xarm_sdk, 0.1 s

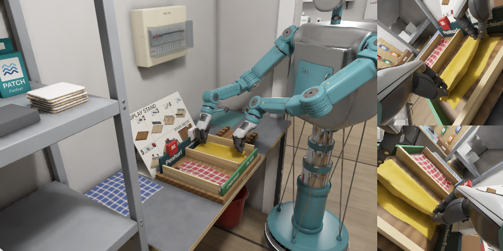R 571 -190 76, 0 0 -100, 82 57 0, 0, tips 14 36 126, 22 48 125, 4 48 126. L 459 -40 77, 0 0 -100, -96 -28 0, 0, tips 14 -36 126, 22 -49 125, 4 -47 126. Base. Camera 1087 944 742, -33 -85 -42, -92 38 -4
right.set_servo_cartesian([570.9, -190.3, 75.7, -180.0, 0.1, 124.6])
right.set_gripper_position(0)
right.move_thumb(14.3, 36.1, 125.8)
right.move_index(21.8, 48.3, 125.0)
right.move_middle(4.0, 47.8, 126.1)
left.set_servo_cartesian([459.1, -39.6, 77.4, -179.8, 0.1, -73.5])
left.set_gripper_position(0)
left.move_thumb(14.5, -36.1, 125.6)
left.move_index(21.6, -48.8, 125.1)
left.move_middle(3.5, -47.1, 125.9)
base.move(0.0, 0.0, 0.0)

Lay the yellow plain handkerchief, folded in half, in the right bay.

right.set_servo_cartesian([562.0, -197.2, 70.5, -179.9, 0.0, 124.6])
right.move_thumb(15.6, 48.4, 122.6)
right.move_index(20.6, 42.9, 123.4)
right.move_middle(4.4, 43.9, 124.2)
left.set_servo_cartesian([449.9, -45.8, 72.2, -180.1, -0.1, -72.2])
left.move_thumb(15.6, -47.6, 122.2)
left.move_index(20.4, -41.7, 122.2)
left.move_middle(4.0, -44.0, 124.4)
base.move(0.1, 0.2, 0.0)
